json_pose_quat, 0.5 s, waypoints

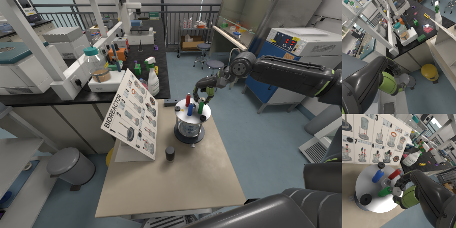R 494 -274 210, 0 -1 -100, 82 57 -1, 23, tips 14 27 124, 25 65 126, 7 65 125, -10 43 56, -22 42 50. L 424 386 425, 0 1 -100, -100 0 0, 32, tips 15 -23 124, 21 -71 125, 4 -70 125, -12 -71 121, -27 -72 109. Base. Head -15 46. Camera 100 -21 582, 67 -18 -72, -26 -97 0
{"right": {"position": [0.494, -0.274, 0.210], "rotation": [0.001, 0.461, 0.887, -0.004], "gripper": 0.023, "thumb": [0.014, 0.027, 0.124], "index": [0.025, 0.065, 0.126], "middle": [0.007, 0.065, 0.125], "ring": [-0.010, 0.043, 0.056], "little": [-0.022, 0.042, 0.050]}, "left": {"position": [0.424, 0.386, 0.425], "rotation": [0.005, -0.706, 0.708, 0.004], "gripper": 0.032, "thumb": [0.015, -0.023, 0.124], "index": [0.021, -0.071, 0.125], "middle": [0.004, -0.070, 0.125], "ring": [-0.012, -0.071, 0.121], "little": [-0.027, -0.072, 0.109]}, "base": [0.000, 0.000, 0.000], "head": [-0.260, 0.803]}

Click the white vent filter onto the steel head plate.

{"right": {"position": [0.495, -0.273, 0.201], "gripper": 0.008, "thumb": [0.018, 0.057, 0.112], "index": [0.021, 0.048, 0.120], "middle": [0.006, 0.050, 0.119], "little": [-0.022, 0.042, 0.051]}, "left": {"rotation": [0.004, -0.706, 0.708, 0.004], "thumb": [0.016, -0.024, 0.124], "little": [-0.027, -0.073, 0.109]}, "head": [-0.257, 0.803]}
